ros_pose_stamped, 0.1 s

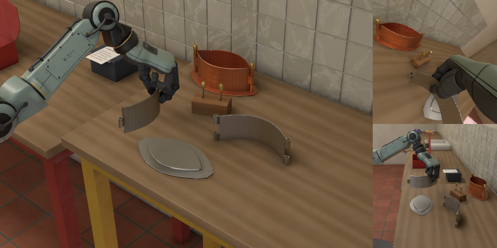R 521 78 111, -1 0 -100, 92 -39 -1, 0, tips 20 47 148, 30 64 150, 8 62 150, -13 51 67. Camera 45 -1173 928, 33 76 -56, 91 -42 -3
pose: {position: {x: 0.5211, y: 0.0777, z: 0.1108}, orientation: {x: -0.835, y: -0.551, z: 0.003, w: 0.001}}
gripper: {position: 0.0000}
thumb: {thumb_x: 0.0198, thumb_y: 0.0474, thumb_z: 0.1481}
index: {index_x: 0.0300, index_y: 0.0636, index_z: 0.1496}
middle: {middle_x: 0.0084, middle_y: 0.0624, middle_z: 0.1496}
ring: {ring_x: -0.0133, ring_y: 0.0509, ring_z: 0.0672}

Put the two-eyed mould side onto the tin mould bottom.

pose: {position: {x: 0.5232, y: 0.0687, z: 0.1057}, orientation: {x: -0.790, y: -0.613, z: 0.002, w: -0.005}}
thumb: {thumb_x: 0.0217, thumb_y: 0.0671, thumb_z: 0.1403}
index: {index_x: 0.0286, index_y: 0.0551, index_z: 0.1463}
middle: {middle_x: 0.0071, middle_y: 0.0518, middle_z: 0.1441}
ring: {ring_x: -0.0143, ring_y: 0.0519, ring_z: 0.0672}
